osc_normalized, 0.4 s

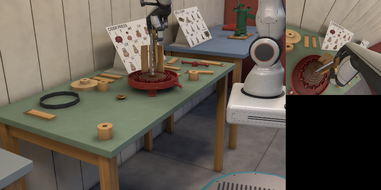R 565 -163 991, -2 -6 -100, 61 -79 3, 18, tips 24 39 154, 24 93 157, 9 63 95, -14 59 85, -30 57 77. Base. Camera 92 1375 1302, 32 -89 -34, -95 -32 -3

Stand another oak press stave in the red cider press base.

[-0.086, -0.066, -0.037, 0.021, -0.052, 0.000, 0.96, -0.002, 0.025, -0.008, 0.003, -0.023, -0.009, 0.000, 0.000, -0.020, -0.005, 0.007, -0.008, -0.004, 0.006, -0.013, 0.000, 0.000, 0.000]
